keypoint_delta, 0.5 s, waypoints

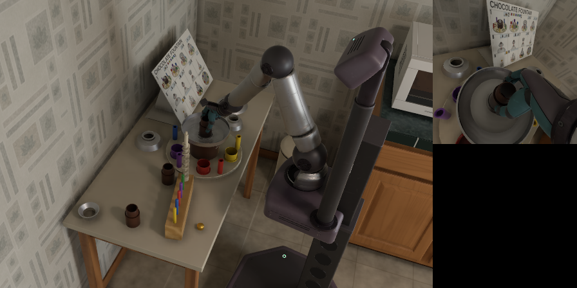R 41 1243 1487, -26 96 -5, -22 0 98, 48, tips 16 14 124, 24 77 125, 7 77 125, -10 43 56, -22 42 51. Base. Camera 1398, 4 67 74, 100 -7 0

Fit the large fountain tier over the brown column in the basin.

R500501500505500479495499520t500490500i500511500m500511500r500498508l501498507
